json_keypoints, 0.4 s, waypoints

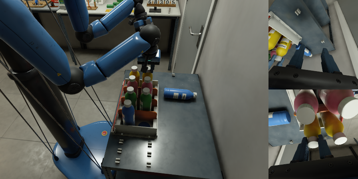R 426 81 1027, -2 33 -94, -100 -4 0, 28. L 417 299 1052, 35 -35 -87, 71 71 0, 46. Base. Camera 442 -555 1517, -9 71 -70, 99 12 -2
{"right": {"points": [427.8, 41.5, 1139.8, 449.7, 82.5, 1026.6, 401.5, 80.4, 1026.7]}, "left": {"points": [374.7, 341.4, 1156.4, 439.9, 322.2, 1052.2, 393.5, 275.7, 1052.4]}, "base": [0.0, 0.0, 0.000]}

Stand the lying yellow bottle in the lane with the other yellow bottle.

{"right": {"points": [439.4, 44.8, 1143.6, 436.7, 84.0, 1029.7, 417.8, 77.5, 1029.7]}, "left": {"points": [374.8, 341.4, 1156.5, 440.0, 322.2, 1052.3, 393.6, 275.7, 1052.5]}, "base": [0.1, 0.0, 0.000]}
